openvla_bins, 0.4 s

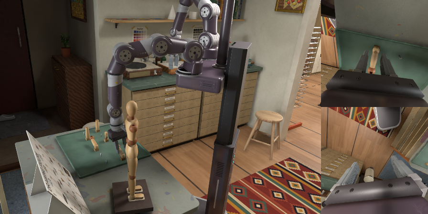R 90 -281 1822, -4 92 39, -39 34 -86, 94. L -199 215 1366, 9 90 43, -83 31 -47, 36. Base. Camera 799, 4 -92 -39

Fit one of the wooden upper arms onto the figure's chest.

128 128 128 128 128 128 255 127 145 135 127 128 127 98 128 128 128
